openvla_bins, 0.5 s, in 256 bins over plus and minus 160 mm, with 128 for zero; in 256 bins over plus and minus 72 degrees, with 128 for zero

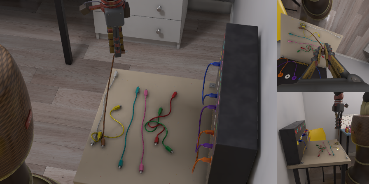R -67 -134 1324, 4 68 73, -18 -72 67, 12. Camera 1878, -1 -69 -73

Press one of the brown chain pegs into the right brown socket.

113 159 33 129 151 152 0
